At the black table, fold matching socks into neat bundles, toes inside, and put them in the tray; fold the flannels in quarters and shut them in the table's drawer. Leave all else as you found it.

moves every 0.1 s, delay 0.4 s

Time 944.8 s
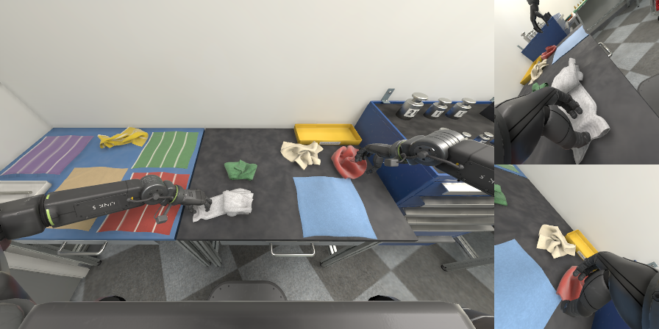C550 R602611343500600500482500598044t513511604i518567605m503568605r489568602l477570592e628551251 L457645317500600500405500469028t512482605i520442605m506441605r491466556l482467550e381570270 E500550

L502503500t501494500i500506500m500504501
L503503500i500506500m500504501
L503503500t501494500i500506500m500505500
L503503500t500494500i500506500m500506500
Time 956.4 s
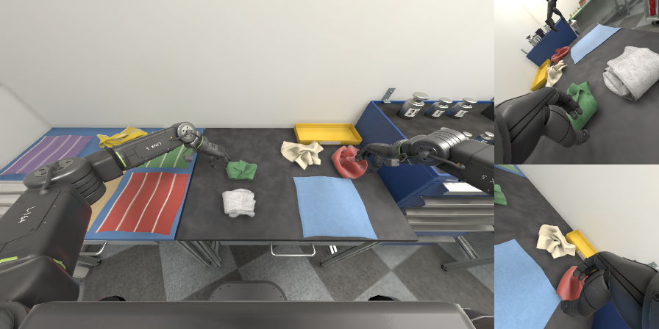C550 R602610343500600500482500598044t513511604i518567605m503568605r489568602l477570592e628551250 L473634360500600499402500482026t513480605i520441605m506441606r492466556l482467550e410574298 E500550

L539502499
L540501499
L541502499
L540502499
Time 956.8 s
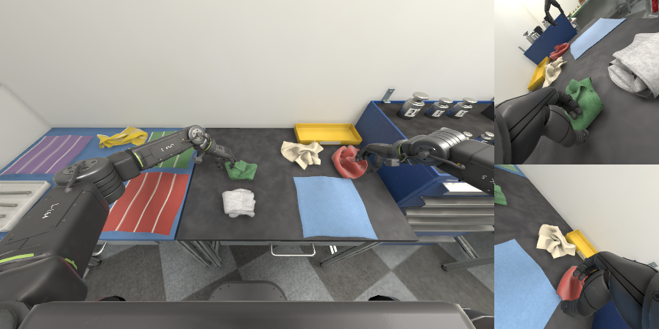C550 R602610343500600500482500598044t513511604i518567605m503568605r489568602l477570592e628551250 L481638362500600500402500482026t513480605i520441605m506441606r492466556l482467550e417577301 E500550

L540503499
L539503498
L538502498
L536500498
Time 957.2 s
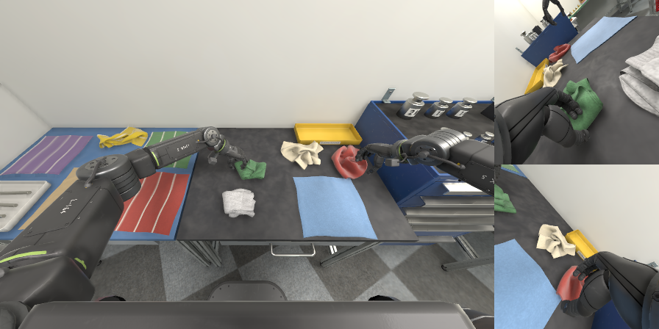C550 R602610343500600500482500598044t513511604i518567605m503568605r489568602l477570592e628551250 L494639363500600500402500482026t513480605i520441605m506441606r492466556l482467550e426577304 E500550

L533496498
L529487496
L525478493i500500501
L518474491500498500500
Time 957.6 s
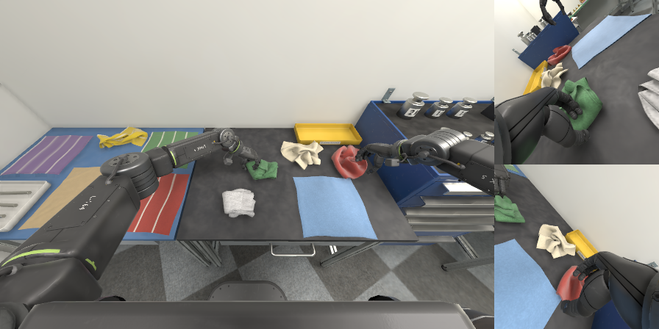C550 R602610343500600500482500598044t513511604i518567605m503568605r489568602l477570592e628551250 L507640363500600500402500482026t513480605i520441605m506441606r492466556l482467550e436578306 E500550

L509475490500495500500e494482505
L503478490500492500500
L500481489500490499500
L499483489500489500500i500500499
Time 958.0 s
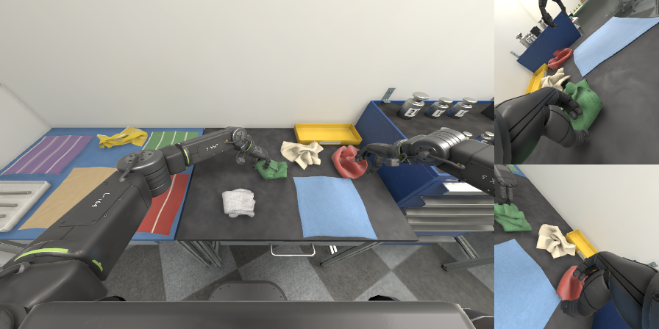C550 R601610343500600500482500598044t513511604i518567605m503568605r489568602l477570592e628551250 L515636362500600500402500482026t513480605i520441606m506441606r492466556l482467550e441575308 E500550

L500484488500490500500e489491501
L505485484499493499500e493518494
L503486487500492499500e497548484
L501488489500491499500e506566477
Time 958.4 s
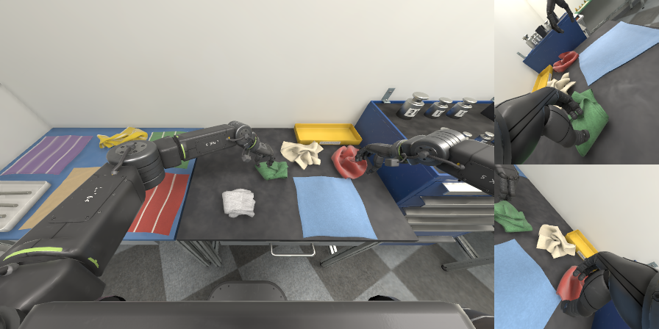C550 R601610343500600500482500598044t513511604i518567605m503568605r489568602l477570592e628551250 L517629359500600500404500473026t513480605i520441606m506441606r492466556l482467550e436569309 E500550

L494490493501489500500e513568472
L494492493500490501500e518557473
L494494493500491501500e520545476
L497495492500492501500e521535479
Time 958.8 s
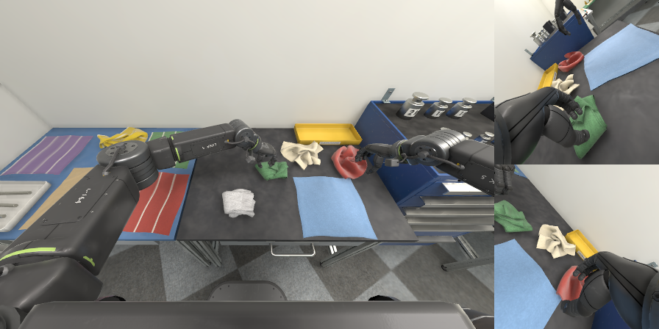C550 R601610343500600500482500598044t513511604i518567605m503568605r489568602l477570592e628551250 L519624354500600500406500465026t513480605i520441605m506441606r492466556l482467550e434579306 E500550

L497496492500493500500e519528481
L498497493500495500500e514518487
Le509509493
hold
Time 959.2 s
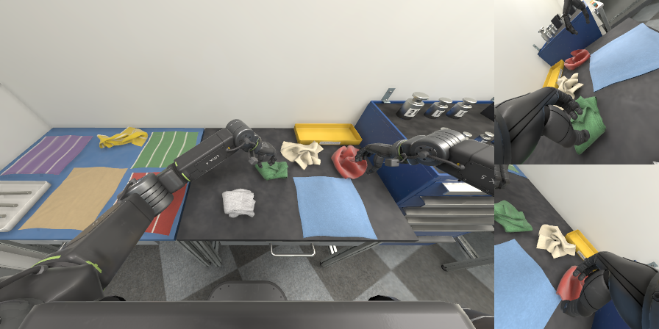C550 R601610343500600500482500598044t513511604i518567605m503568605r489568602l477570592e628551250 L517621352500600500412500453026t513480605i520441605m506441606r492466556l482467550e439596298 E500550

hold
hold
L499500504500502500500t500497500i500502500m500503500
L499501508501505499500t500495500i500504500m500506500e499492507
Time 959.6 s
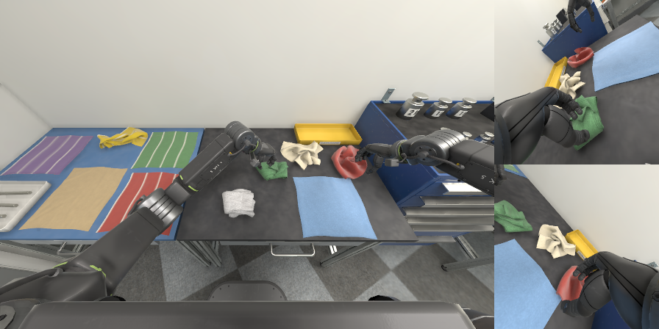C550 R601611343500600500482500598044t513511604i518567605m503568605r489568602l477570592e628551250 L517621351500600500414500450026t513480605i520441605m506441606r492466556l482467550e443601294 E500550

L500503513501508498500t500495500e497486511
L499506515501510498500t500495500i500504500m500506500e496483513
L499509517501511497500t500496500i500504500e498482513
L499512517501512497500t500496500i500504500e502486510
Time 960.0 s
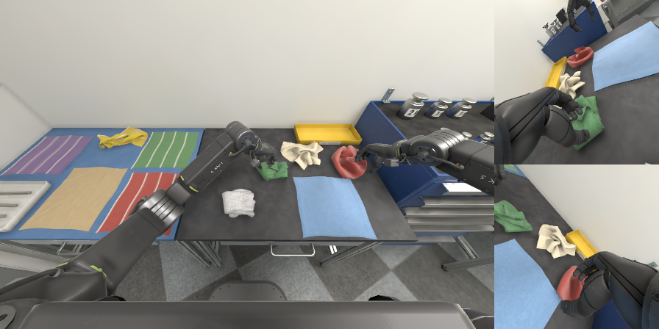C550 R601611343500600500482500598044t513511604i518567605m503568605r489568602l477570592e628551250 L517621352500600500413500451022t513478605i520443605m506444606r492466556l482467550e443600295 E500550

L499515517502513496500t500499499i500499500m500502499
L500518515502513496500t500494498i500502499m499503498r500500499l500500499
L500521513502512496500t500499500i500500501m500501500
L499524511502511496500t500494499i500503500m500502499
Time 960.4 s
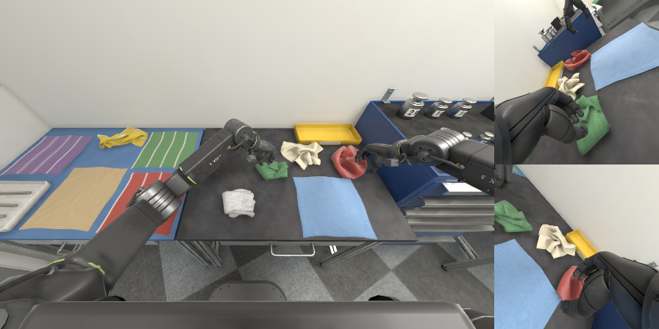C550 R601610343500600500482500598044t513511604i518567605m503568605r489568602l477570592e628551250 L517624357503600501407503462011t513473605i520448605m506450606r492466556l482467550e442595299 E500550

L499527509501509496500t501491497i499505498m500504498r500500497l501500498
L499530506501508496500t500502501i500501500m500498501r500500501l501500501
L499530504501506497500r500500501
L499528502501505498500
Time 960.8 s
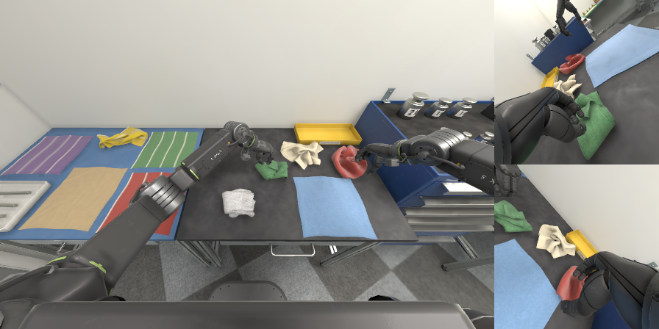C550 R601610343500600500482500598044t513511604i518567605m503568605r489568602l477570592e628551250 L517631363508600502403508477005t513468603i520449605m505452604r492466555l482467549e446593300 E500550

L499519501501503498500m500499500
L499510500501502499500
hold
hold
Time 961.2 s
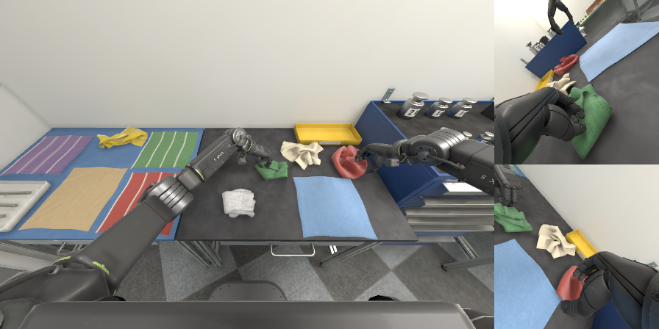C550 R601610343500600500482500598044t513511604i518567605m503568605r489568602l477570592e628551250 L518641364511599501402511484008t513470604i520450605m505450606r492466555l483467550e451593300 E500550

Lt500502500
Lm500499501
L500501499500500499500t499508500i500494500m500493501
L500502500500500496500t499515500i500487500m500486501
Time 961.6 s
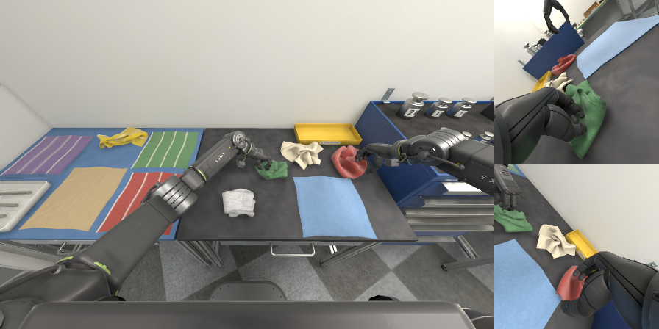C550 R601610343500600500482500598044t513511604i518567605m503568605r489568602l477570592e628551250 L518643365512599502402513486007t513470604i520450605m505451605r492466555l483467550e452593300 E500550

L502503500t500522499i500479499m500478500
L503502500t500528498i500473498m499472498
L504501499t500532497i499471497m499470497
L503500499t500531496i499473496m499470495
L503498499t500514500i499474493m499472494
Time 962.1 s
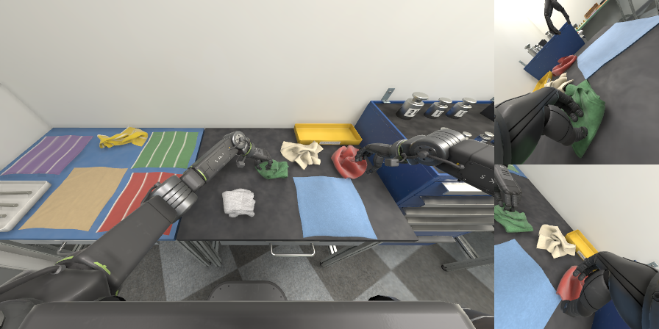C550 R601610343500600500482500598044t513511604i518567605m503568605r489568602l477570592e628551250 L518643365515599502402515486027t513480604i520440605m505440605r492466555l483467550e453593300 E500550

L503498499t500502501i500487496m500488499e502494503
L503498499i501503502m501505504e502492504
L503498499500500501500i501511505m501512505e503492505
L503499499i501510505m501510504e504493504
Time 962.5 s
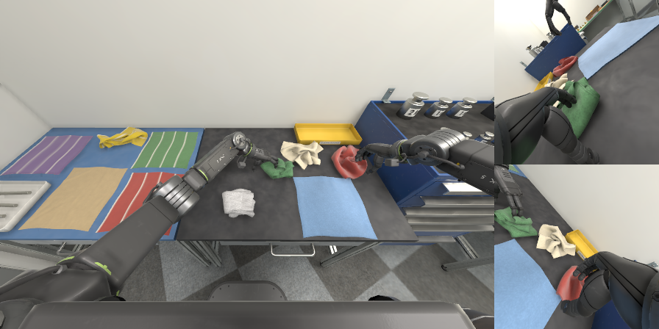C550 R601610343500600500482500598044t513511604i518567605m503568605r489568602l477570592e628551250 L519643365516599502402516486081t513515601i519404601m504403601r492466555l483467550e454593299 E500550

L504498499500500501500e505493504
L503498500t500499500e505493503
L503498499500500501500e505493503
L503499499m500501500e506493503
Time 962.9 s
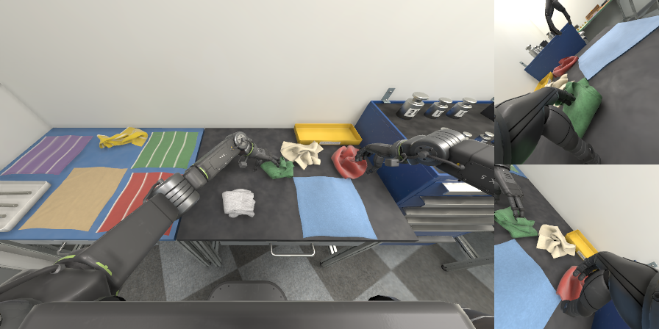C550 R601610343500600500482500598044t513511604i518567605m503568605r489568602l477570592e628551250 L521643365515599502402515486081t513511603i520409603m505409605r492466555l483467550e454591301 E500550

L504499499500500501500e506492502
L504499499e506493503
L503499499500500501500e506493503
L503499499e506494502
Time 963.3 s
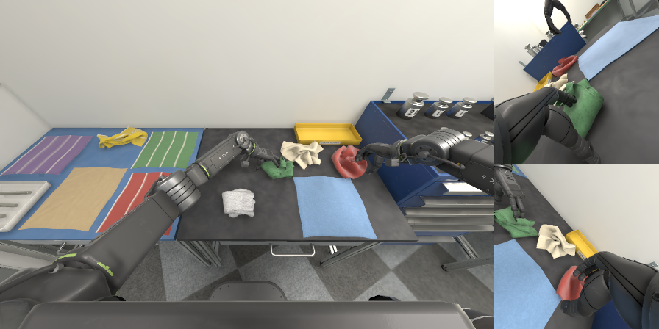C550 R601610343500600500482500598044t513511604i518567605m503568605r489568602l477570592e628551250 L522643366514599502402514486081t513511603i520411604m505410605r492466555l483467550e455589302 E500550

L503498500e507493502
L503498499500500501500e508493502
L503499499e508493502
L503499499e508493502
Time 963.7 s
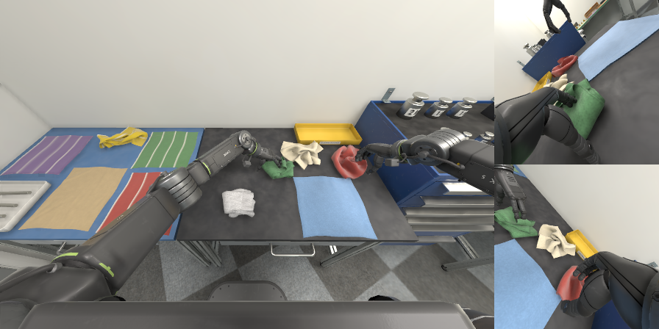C550 R601610343500600500482500598044t513511604i518567605m503568605r489568602l477570592e628551250 L524643366513599502402513486081t513510603i520411604m505411605r492466555l483467550e456587303 E500550

L503498499500500501500
L503498499
L503499499
L503499499
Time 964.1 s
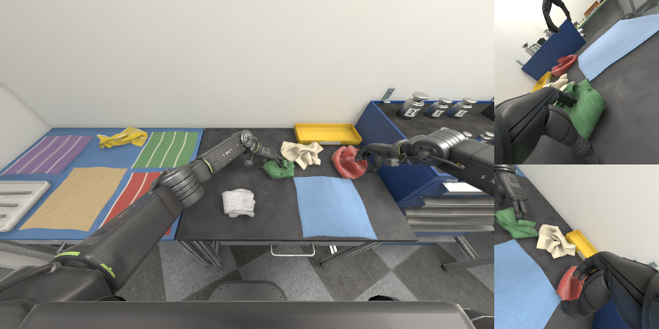C550 R601610343500600500482500598044t513511604i518567605m503568605r489568602l477570592e628551250 L525643366512599501402512486081t513510603i520411604m505411605r492466555l483467550e458585303 E500550

L503499499500500501500
L503498499e509492502
L503498499e508490501
hold
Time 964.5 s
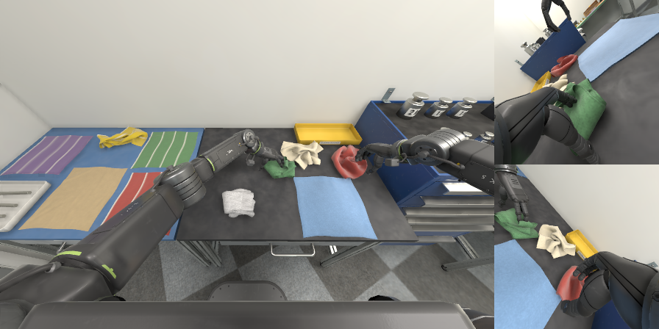C550 R601610343500600500482500598044t513511604i518567605m503568605r489568602l477570592e628551250 L526643366511599501402511486081t513510603i520411604m505411605r492466555l483467550e460584304 E500550

L500499498
hold
hold
hold
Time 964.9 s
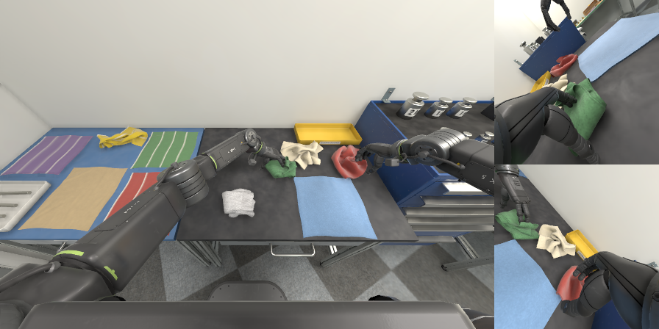C550 R601610343500600500482500598044t513511604i518567605m503568605r489568602l477570592e628551250 L527643367511599501402511486081t513510603i520411604m505411605r492466555l483467550e462582304 E500550

hold
hold
L498498497
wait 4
L499488498500500501500
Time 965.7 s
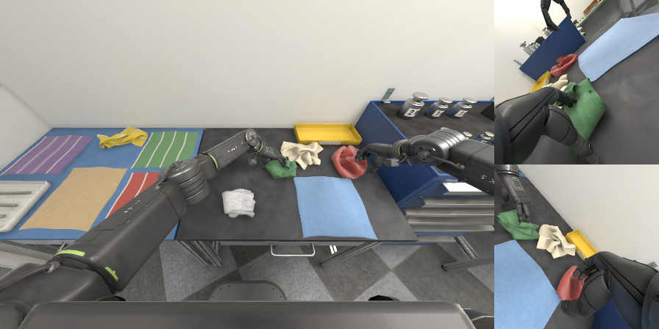C550 R601610343500600500482500598044t513511604i518567605m503568605r489568602l477570592e628551250 L527643366510599501402511486081t513510603i520411604m505411605r492466555l483467550e462582304 E500550

L499478497e486489507
L498468496500500502500
L496465495500500502500
L494466494499499503500
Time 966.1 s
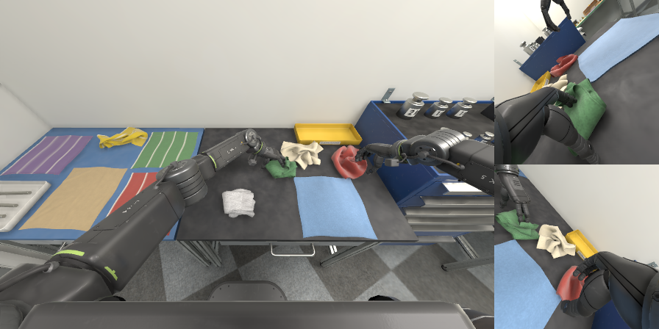C550 R601610343500600500482500598044t513511604i518567605m503568605r489568602l477570592e628551250 L527642366510599501402510486081t513510603i520411604m505411605r492466555l483467550e461582304 E500550

L490468493499498503500
L482471492499497503500
L472473491499496503500
L460475489499495502500
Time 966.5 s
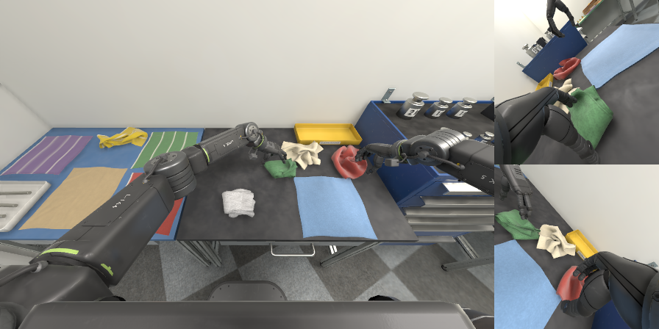C550 R601610343500600500482500598044t513511604i518567605m503568605r489568602l477570592e628551250 L526630365507600501401507485081t513510603i520411604m505411605r492466555l483467550e453576308 E500550

L450477487499495502500
L443479486499494503500
L440481486499494503500
L441483486499494503500
